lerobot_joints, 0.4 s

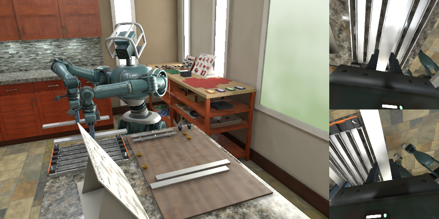R joints 117 18 -113 87 -63 79 106, 481 -60 1046, 0 0 -100, -71 -70 0, 29. L joints 103 20 -102 67 -75 88 -1, 566 113 1027, 0 -1 -100, -72 -70 1, 29. Torso joints 400. Base. Camera 1389 913 1524, -85 -41 -33, -43 90 -3
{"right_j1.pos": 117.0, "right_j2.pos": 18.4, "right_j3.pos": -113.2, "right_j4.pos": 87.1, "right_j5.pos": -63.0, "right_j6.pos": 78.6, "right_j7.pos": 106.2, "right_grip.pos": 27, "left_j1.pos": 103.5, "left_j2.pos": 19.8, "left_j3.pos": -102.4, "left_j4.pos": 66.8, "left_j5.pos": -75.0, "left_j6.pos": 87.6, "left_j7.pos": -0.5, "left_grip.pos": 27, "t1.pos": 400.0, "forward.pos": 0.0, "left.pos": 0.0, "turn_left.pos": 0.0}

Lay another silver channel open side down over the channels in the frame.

{"right_j1.pos": 117.1, "right_j2.pos": 18.5, "right_j3.pos": -113.1, "right_j4.pos": 87.1, "right_j5.pos": -63.0, "right_j6.pos": 78.6, "right_j7.pos": 106.3, "right_grip.pos": 0, "left_j1.pos": 97.1, "left_j2.pos": 13.7, "left_j3.pos": -103.2, "left_j4.pos": 52.7, "left_j5.pos": -77.2, "left_j6.pos": 83.9, "left_j7.pos": -8.2, "left_grip.pos": 0, "t1.pos": 400.1, "forward.pos": 0.0, "left.pos": 0.0, "turn_left.pos": 0.0}
